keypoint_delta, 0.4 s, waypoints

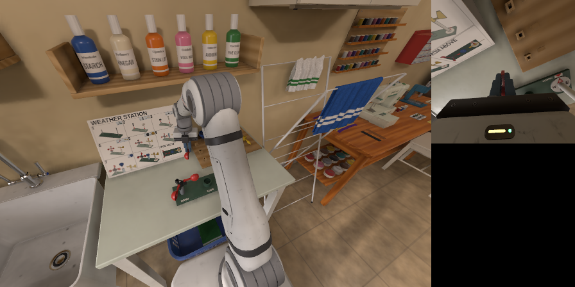R -142 547 595, 0 100 -1, 100 0 5, 7. Base. Camera 660, 0 65 76, 100 0 0

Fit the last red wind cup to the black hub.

R494493463510501511491501489 B500500500
